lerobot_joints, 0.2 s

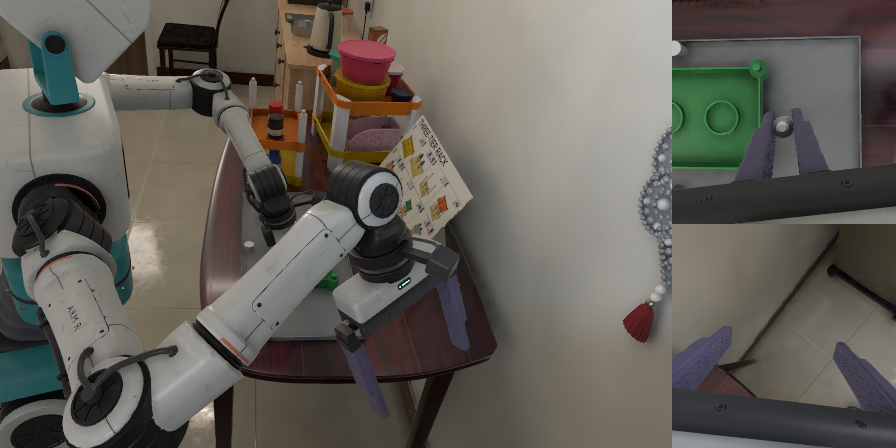R joints 122 85 -91 102 -102 105 -89, 427 -546 1110, 33 -26 -91, -94 -22 -27, 128. L joints 89 1 -101 89 -111 75 83, 481 -80 857, 34 -6 -94, -17 -99 0, 21. Torso joints 345. Base. Camera 94 -864 1626, 41 71 -58, 90 -42 12
{"right_j1.pos": 121.9, "right_j2.pos": 84.7, "right_j3.pos": -91.0, "right_j4.pos": 102.0, "right_j5.pos": -101.7, "right_j6.pos": 104.7, "right_j7.pos": -89.0, "right_grip.pos": 100, "left_j1.pos": 89.0, "left_j2.pos": 1.4, "left_j3.pos": -101.4, "left_j4.pos": 88.9, "left_j5.pos": -111.5, "left_j6.pos": 74.9, "left_j7.pos": 82.7, "left_grip.pos": 16, "t1.pos": 344.5, "forward.pos": 0.0, "left.pos": 0.0, "turn_left.pos": 0.0}

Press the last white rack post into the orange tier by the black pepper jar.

{"right_j1.pos": 121.9, "right_j2.pos": 84.6, "right_j3.pos": -91.0, "right_j4.pos": 102.1, "right_j5.pos": -101.7, "right_j6.pos": 104.8, "right_j7.pos": -89.0, "right_grip.pos": 100, "left_j1.pos": 92.0, "left_j2.pos": 5.9, "left_j3.pos": -99.1, "left_j4.pos": 93.3, "left_j5.pos": -108.8, "left_j6.pos": 77.0, "left_j7.pos": 81.4, "left_grip.pos": 8, "t1.pos": 344.5, "forward.pos": 0.2, "left.pos": 0.0, "turn_left.pos": 0.0}
